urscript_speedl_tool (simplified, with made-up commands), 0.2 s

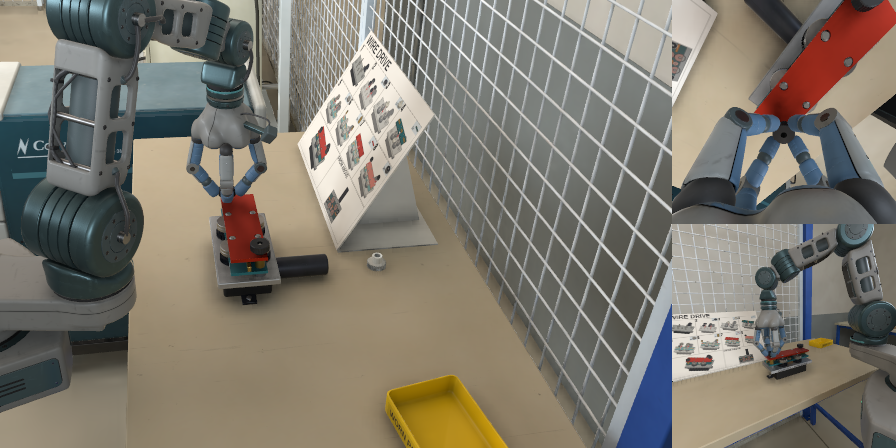R -151 655 1108, -1 100 0, -99 -1 -13, 23, tips 0 -21 156, 21 0 157, 0 21 157, -22 0 156. Base. Camera 773, 3 54 84, 100 -6 0

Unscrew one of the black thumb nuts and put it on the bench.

speedl(in_tool([0.000, -0.002, 0.000, 0.00, 0.01, -1.96]), a=5)
rq_move(242)
set_thumb([0.000, 0.000, 0.000])
set_index([0.000, 0.000, 0.000])
set_middle([0.000, 0.000, 0.000])
set_ring([0.000, 0.000, 0.000])
set_base([0.000, 0.000, 0.00])
